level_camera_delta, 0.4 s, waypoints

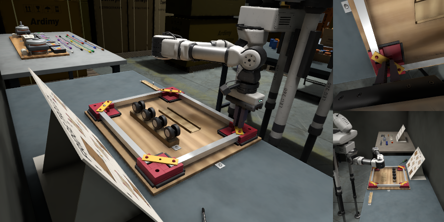R 264 372 671, 0 100 0, -59 0 81, 9. Base. Camera 420, 2 45 89, 100 -5 0

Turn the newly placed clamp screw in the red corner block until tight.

R500501500500605500491 B500500500
